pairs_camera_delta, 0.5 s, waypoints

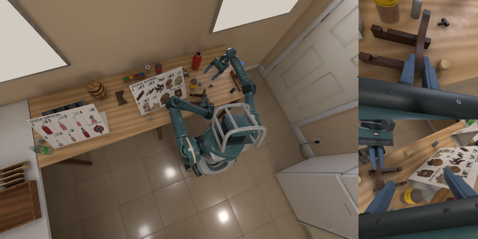R 224 -326 1263, -66 66 36, -69 -34 -64, 91. L 214 -151 1427, -3 -55 84, 100 4 6, 14. Base. Camera 1380, 7 -29 -95

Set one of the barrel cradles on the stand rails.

R: position x=+0 y=+0 z=+0 | L: position x=-1 y=+2 z=+7 rotation rx=+0.0 ry=+0.1 rz=+0.1 grip=-14 | base forward=+0 left=+0 turn_left=+0.0
